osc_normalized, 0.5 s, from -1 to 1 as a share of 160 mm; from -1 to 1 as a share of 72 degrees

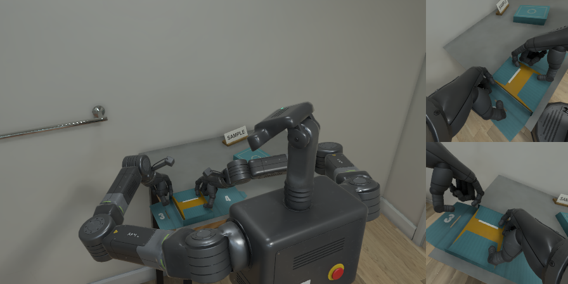R 512 5 28, 1 38 -92, 100 -4 0, 37, tips 16 11 112, 15 82 113, 6 43 74, -10 40 66, -21 39 59. L 542 109 43, -38 -23 -90, -82 53 21, 28, tips 16 -18 107, 16 -77 108, 6 -44 75, -10 -40 66, -21 -39 59. Base. Camera -581 545 1073, 74 -39 -55, -46 -89 3

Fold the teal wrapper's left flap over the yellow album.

[-0.002, 0.004, 0.001, 0.000, 0.000, 0.000, 0.26, -0.013, 0.004, 0.000, 0.000, 0.000, 0.000, 0.000, 0.000, 0.000, 0.000, 0.000, 0.000, 0.000, 0.000, 0.000, -0.138, 0.255, 0.000, 0.121, -0.031, 0.490, 0.44, 0.000, 0.000, 0.000, 0.000, 0.000, 0.000, 0.000, 0.000, 0.000, 0.000, 0.000, 0.000, 0.000, 0.000, 0.000, 0.000, 0.000, 0.000]
